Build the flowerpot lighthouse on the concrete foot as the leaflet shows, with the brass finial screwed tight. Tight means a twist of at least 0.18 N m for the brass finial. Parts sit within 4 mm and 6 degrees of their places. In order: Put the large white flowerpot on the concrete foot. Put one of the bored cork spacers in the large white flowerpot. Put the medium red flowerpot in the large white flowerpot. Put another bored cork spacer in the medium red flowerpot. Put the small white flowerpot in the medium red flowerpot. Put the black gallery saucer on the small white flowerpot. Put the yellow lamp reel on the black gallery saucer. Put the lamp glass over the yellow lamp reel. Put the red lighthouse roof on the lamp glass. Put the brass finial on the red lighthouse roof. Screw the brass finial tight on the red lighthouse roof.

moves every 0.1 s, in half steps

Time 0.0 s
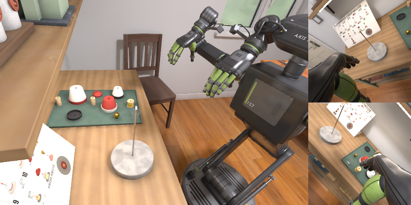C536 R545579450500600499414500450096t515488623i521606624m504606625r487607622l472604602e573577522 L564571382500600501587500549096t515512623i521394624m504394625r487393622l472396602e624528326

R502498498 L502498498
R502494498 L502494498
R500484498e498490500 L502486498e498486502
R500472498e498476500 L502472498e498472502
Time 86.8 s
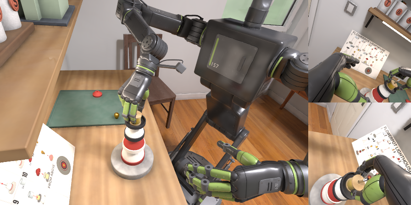C536 R497592358500600500454499411030t515522624i524567625m507566625r490543556l478542551e477531450 L539577311440538570576500565096t515512623i521394624m504394625r487393622l472396602e661553308

hold
R501502504t502516497i499492498m499493498
Rt502517496i498491498m499492497
Rt502514497i499493498m500494498
R499500504t500505499i500498499m500498499
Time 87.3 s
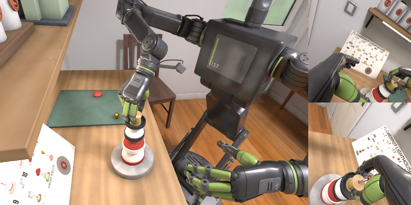C536 R497592358500600500454499411030t515521624i524567625m506566625r490543556l478542551e477531450 L539577311440538570576500565096t515512623i521394624m504394625r487393622l472396602e661554308

Rt500499500i500501500m501501500
R499496504t500497500i500503500m500504500
R499490504t500495500i500505500m500505500
R498468506500508500500t500484500i500518500m500519500r500500503l500499504
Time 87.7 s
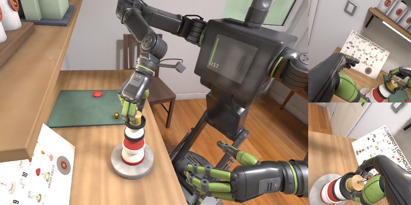C536 R496590359500600500453500412040t515517625i524571625m506571625r490543556l478542551e477531450 L539577311440538570576500565096t515512623i521394624m504394625r487393622l472396602e661554308

R492450512500518500500t500477500i500526500m500526500r500499504l500499503
R483452530500526500500t500484500r500498507l501498506
R475468549500534500500r500499504l500499503
R474494559500536500500r500501503l500500503
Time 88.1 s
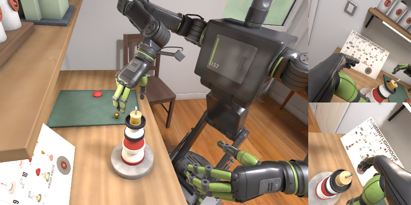C536 R492582366500600500435500424082t515498625i524595625m506595625r490541562l478539557e478526455 L539577311440537570576500565096t515512623i521394624m504394625r487393622l472396602e661553308

R480512561500536500500r500500502l500500502
R487522557500536500500r500500502
R493526552500536500500
R496528549500536500500r500499501l501500501e500502506
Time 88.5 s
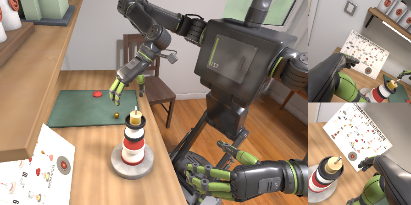C536 R489588377500600500417500444083t515498625i524596625m506596625r490541564l478539558e477528460 L539577311440538570576500565096t515512623i521394624m504394625r487393622l472396602e661554308

R497526547500536500500r500499501
R499524546499536502500r500499501
R501526547500536500500
R500528544500536500500
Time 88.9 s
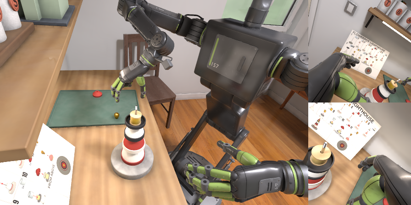C536 R489593386500600499406499466083t515498625i524596625m506596625r490540566l479539559e476529461 L539577311440538570576500565096t515512623i521394624m504394625r487393622l472396602e661554308

R502528543502536501500
R502526543502534501500
R504528544500534500500
R504528544500536500500
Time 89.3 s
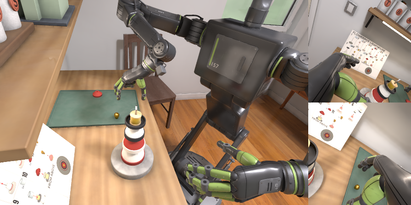C536 R489600396499600500400499495083t515498625i524596625m506596625r490540566l479539559e476533460 L539577311440538570576500565096t515512623i521394624m504394625r487393622l472396602e661554308

R504528544500536500500
R506530544500536500500e498516493
R508532545501536498500e501506490
R508532545501536498500e501500492
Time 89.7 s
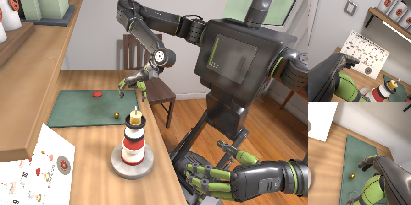C536 R490607405500600500403500523083t515498625i524596625m506596625r490540566l479539559e475536459 L539577311440538570576500565096t515512623i521394624m504394625r487393622l472396602e661554308

R507534547500536500500e499510496
R509538547500536500500
R511542550500536500500
R510546552500534500500
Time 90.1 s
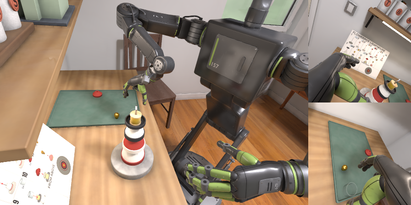C536 R492616415500600500413500549083t515498625i524596625m506596625r490540566l479539559e475540460 L539577311440538570576500565096t515512623i521394624m504394625r487393622l472396602e661554308

R511552550500534500500
R510552539500528500500
R508546526500520500500
R504526514
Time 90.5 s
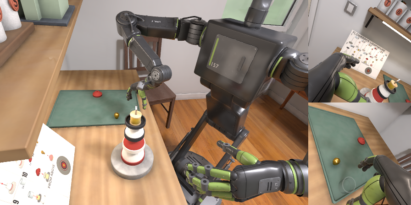C536 R494626422500600500423500563083t515498625i524596625m506596625r490540566l479539559e474548461 L539577311440538570576500565096t515512623i521394624m504394625r487393622l472396602e661554308

R503508505
R501498503500500500500
R501498503
R499500502t500504500i500495500m500495500
R499512504
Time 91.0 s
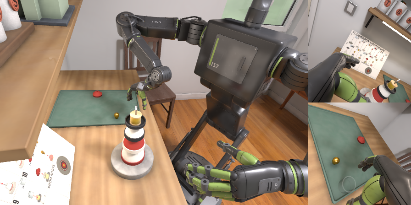C536 R494627423500600500423500564081t515499625i524594625m506594625r490540566l479539559e474549461 L539577311440538570576500565096t515512623i521394624m504394625r487393622l472396602e661554308

R498526506i500495500m500495500
R497540508t500503500i500495500m500495500
R497548508t500503500i500495500m500495500
R497548508t500503500i500495500m500495500
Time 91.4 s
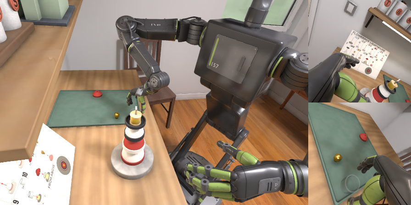C536 R493636423500600500423500564069t515503625i524587625m506587625r490540566l479539559e475554460 L539577311440538570576500565096t515512623i521394624m504394625r487393622l472396602e661554308

R501542504t500503500i500495500m500495500
R501530504t500503500i500495500m500495500
R499520502t500503500i500495500m500495500
Rt500503500i500495500m500495500
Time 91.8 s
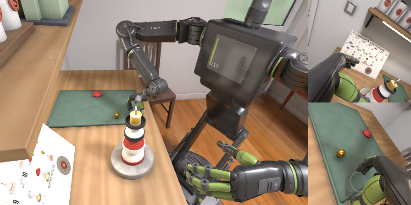C536 R493643424500600500424500564059t515507625i524581625m506581625r490540566l479539559e475558459 L539577311440538570576500565096t515512623i521394624m504394625r487393622l472396602e661554308

R501500503t500504500i500495500m500495500
Rt500504500i500495500m500495500
Rt500504500i500495500m500495500
Rt500504500i500495500m500495500
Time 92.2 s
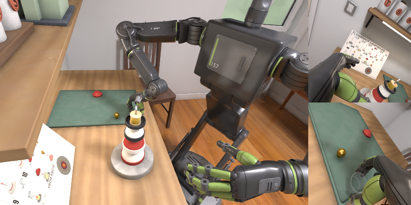C536 R493644424500600500424500564049t515511625i524575625m506576625r490540566l479539559e475558459 L539577311440538570576500565096t515512623i521394624m504394625r487393622l472396602e661554308

Rt500504500i500501500m500500499
Rt500505500m500501500
Rt500503500i499497500m500497500
Rt500507499i499493499m500493499r500500498l500500499
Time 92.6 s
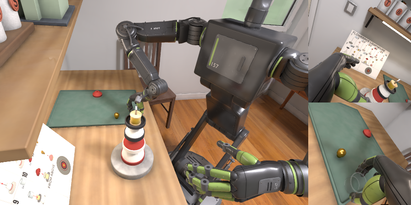C536 R493643424500600500424500564046t515515625i524576626m506576626r490540566l479539559e475558459 L539577311440538570576500565096t515512623i521394624m504394625r487393622l472396602e661554308

Rt501512498i499490498m500490497r500500497l500500497
Rt501514498r500500497
R502494501500498500500t501515498i499492499m499491498r500500497l501501497
R501472498500492500500r500500497
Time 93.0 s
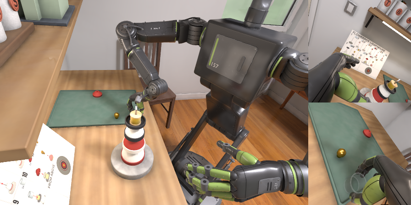C536 R493643424500600500423500564044t515514624i524573625m506573625r490540562l479540556e475558459 L539577311440538570576500565096t515512623i521394624m504394625r487393622l472396602e661554308

R498446493500484500500l501501498
R495426484500476500500m500492498r500500497l500500498e496446505
R491416476500468500500
R489418471500464500500r500501497l500500498
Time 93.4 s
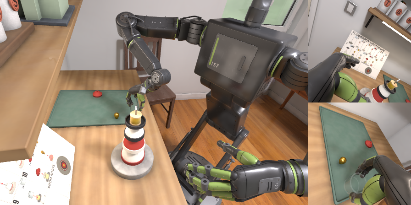C536 R492629420500600500413500549044t515514625i524573625m506573625r490540559l479540553e474548461 L539577311440538570576500565096t515512623i521394624m504394625r487393622l472396602e661553308

R489428469500464500500
R491434465500464500500
R493438466500464500500t500516498r500501499l500501499
R493442466500464500500
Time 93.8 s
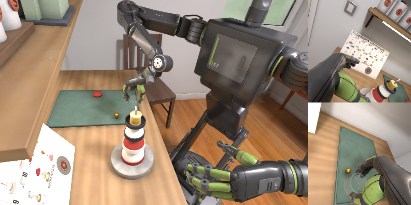C536 R490614413500600500403500524044t515514625i524573625m506573625r490541557l479541552e475537464 L539577311440538570576500565096t515512623i521394624m504394625r487393622l472396602e661553308

R493446466500464500500
R493448464500464500500r499501499
R495450465500464500500
R495450465500464500500
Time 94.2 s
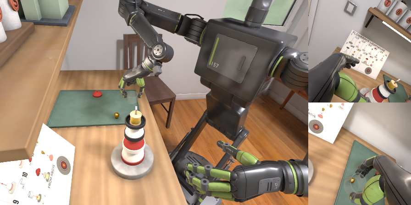C536 R488603404500600500400500496044t515514625i524573625m506573625r490542556l478542551e476530467 L539577311440538570576500565096t515512623i521394624m504394625r487393622l472396602e661553308

R497452465500464500500
R498452463500464500500
R499452464500464500500
R500452462498464499500
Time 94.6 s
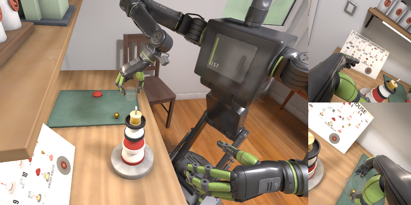C536 R488594397500600501404500472044t515514625i524573625m506573625r490542556l478542551e478525470 L539577311440538570576500565096t515512623i521394624m504394625r487393622l472396602e661553308

R503454461498464499500
R503452459500464500500e508478503
R505452460500464500500e509476499
R508450456498464499500
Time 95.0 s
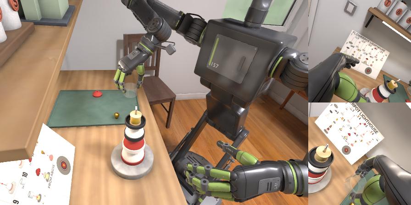C536 R489583387500600501417500444044t514514625i524573625m506573625r490542556l478542551e479521470 L539577311440538570576500565096t515512623i521394624m504394625r487393622l472396602e661554308

R512450453498464499500
R515452448500464500500
R519456443500464500500
R525460432500464500500
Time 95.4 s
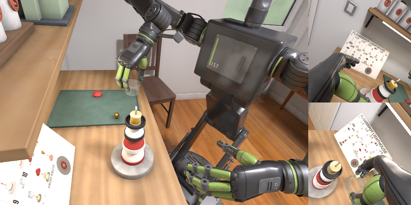C536 R492573375500600500435500424044t514514625i524573625m506573625r490542556l478542551e480517466 L539577311440538570576500565096t515512623i521394624m504394625r487393622l472396602e661554308

R529470425500466500500
R523486432498472499500
R513500448497482501500
R506504475497492501500
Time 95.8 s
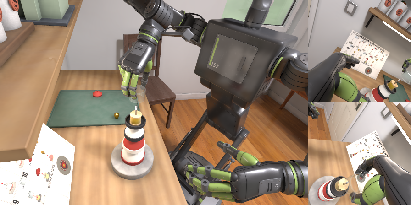C536 R497569360500600500453500412044t514514625i524573625m506573625r490542556l478542551e481516454 L539577311440538570576500565096t515512623i521394624m504394625r487393622l472396602e661554308

R501500496
hold
hold
R501498503
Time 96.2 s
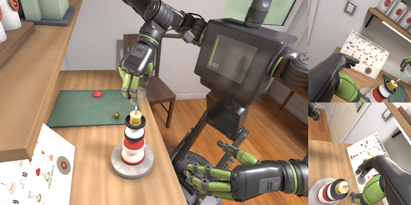C536 R497569359499600500453499412044t514514625i524573625m506573625r490542556l478542551e481517453 L539577311440538570576500565096t515512623i521394624m504394625r487393622l472396602e661553308

hold
R499510502
R499534502501498498500e496512492
R499548502e495516490
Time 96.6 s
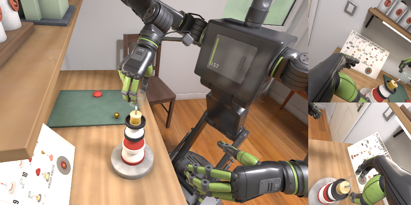C536 R497571359500600500454500411044t514514625i524573625m506573625r490542556l478542551e481518453 L539577311440538570576500565096t515512623i521394624m504394625r487393622l472396602e661553308

R500552500501500498500
R502542501
R501528503
R501520504500500500500
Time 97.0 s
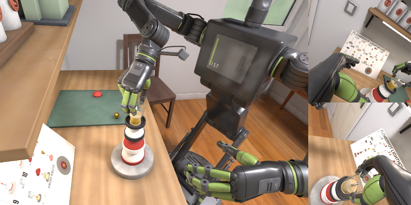C536 R497582358501600501454501411044t514514625i524573625m506573625r490542556l478542551e479522451 L539577311440538570576500565096t515512623i521394624m504394625r487393622l472396602e661553308

R501522504
R501526504
R499530504
R499530502
